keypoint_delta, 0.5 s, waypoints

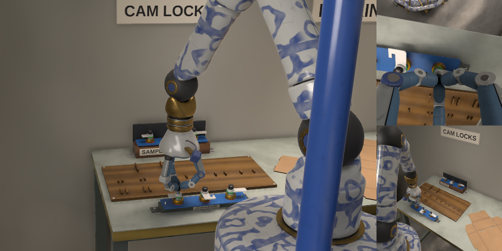R -4 576 1192, 0 100 0, -99 0 10, 7, tips 0 -11 133, 10 6 133, -10 6 133. Base. Camera 621, 1 33 94, 100 -3 0

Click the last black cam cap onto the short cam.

R502502501492500501506500499t500506496i492495494m508496494 B501500500
